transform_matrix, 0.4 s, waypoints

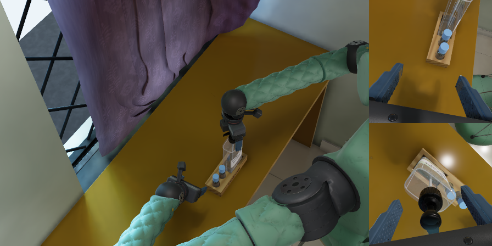R 573 58 206, -1 0 -100, -96 28 0, 88. L 516 281 184, 28 -60 -74, -91 -42 0, 80. Base. Camera -255 763 1860, 49 -30 -82, -58 -81 -5
right matrix: -0.282 -0.959 -0.006 0.573 -0.959 0.282 -0.002 0.058 0.004 0.005 -1.000 0.206; gripper: 0.088
left matrix: 0.310 -0.908 0.283 0.516 -0.677 -0.420 -0.605 0.281 0.668 -0.004 -0.744 0.184; gripper: 0.080
base: 0.000 0.000 0.000

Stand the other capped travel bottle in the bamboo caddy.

right matrix: -0.282 -0.959 0.025 0.579 -0.959 0.282 0.004 0.052 -0.011 -0.022 -1.000 0.265
